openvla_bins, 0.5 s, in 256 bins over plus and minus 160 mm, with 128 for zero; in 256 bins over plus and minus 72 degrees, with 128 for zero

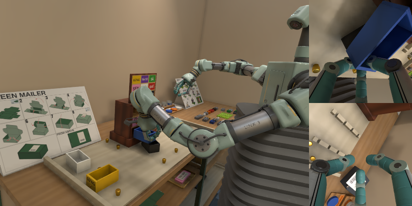R 148 -68 1239, -68 74 1, -70 -65 30, 24, tips 0 -20 146, 17 10 147, -17 10 146. L -13 158 884, 15 75 64, -54 -48 69, 3, tips 0 12 147, 1 -7 144, -9 -3 146. Base. Camera 456, 9 -97 -24

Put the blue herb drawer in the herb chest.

128 128 128 128 128 128 44 128 128 128 128 128 128 128 128 128 120 126 133 128 128 128 10 127 128 128 128 129 127 128 127 129 128 128 128
